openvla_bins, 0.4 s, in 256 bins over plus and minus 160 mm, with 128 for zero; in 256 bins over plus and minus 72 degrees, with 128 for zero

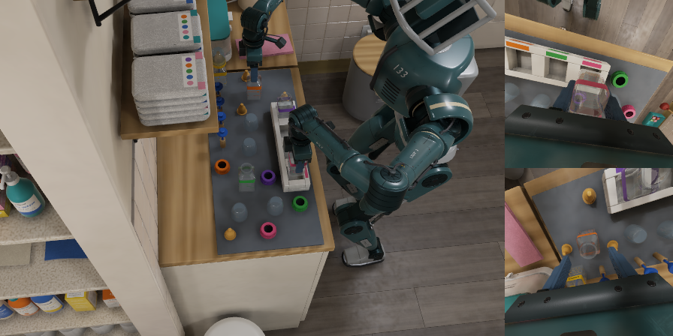R 4 -319 1684, 0 52 85, 5 85 -52, 70. L 132 -20 1531, 0 52 85, 12 85 -52, 48. Base. Camera 2290, 1 -52 -85

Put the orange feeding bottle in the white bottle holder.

130 145 157 128 129 132 162 127 138 144 128 128 129 89 128 128 128
